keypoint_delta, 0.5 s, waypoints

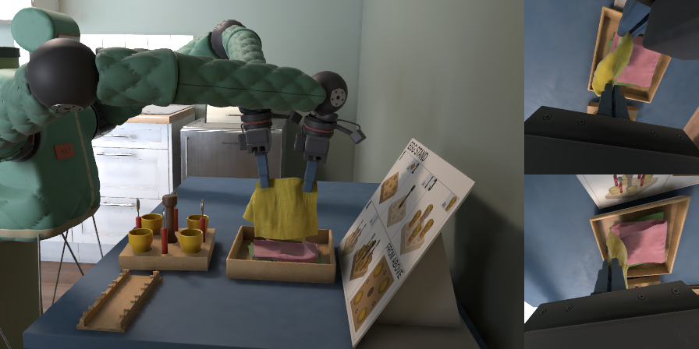R 105 262 1070, -13 98 13, -8 12 -99, 3. L 10 257 1079, 14 99 -4, -7 -3 -100, 3. Base. Camera 419, 0 22 98, 100 -2 0

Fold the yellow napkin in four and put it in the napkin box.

R497498567499503483498499474 L496498556500499503500499494 B500500500
